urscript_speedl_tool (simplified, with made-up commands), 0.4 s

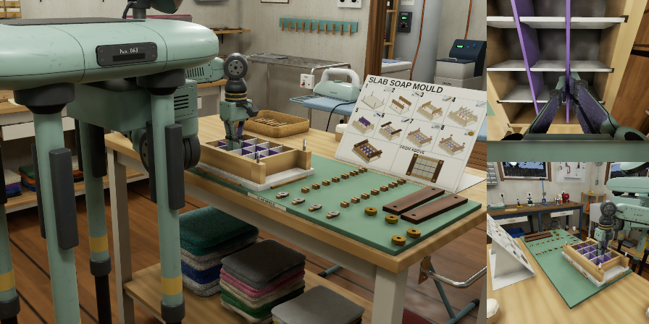R -17 439 1491, 1 100 0, -74 1 -67, 3. Base. Camera 1354, 0 31 95, 100 -1 0

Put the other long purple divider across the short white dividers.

speedl(in_tool([0.000, 0.000, 0.002, -0.02, 0.00, 0.00]), a=5)
rq_move(223)
set_base([0.000, 0.000, 0.000])
